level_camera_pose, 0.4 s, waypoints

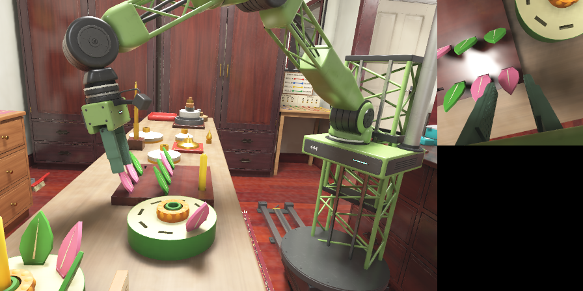R -185 203 544, 23 97 -1, 3 -1 -100, 41. Base. Camera 1077, 2 25 97, 100 -7 0
R454551386523597499503499400041 B500500500

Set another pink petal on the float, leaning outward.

R455559387523597502507500400041
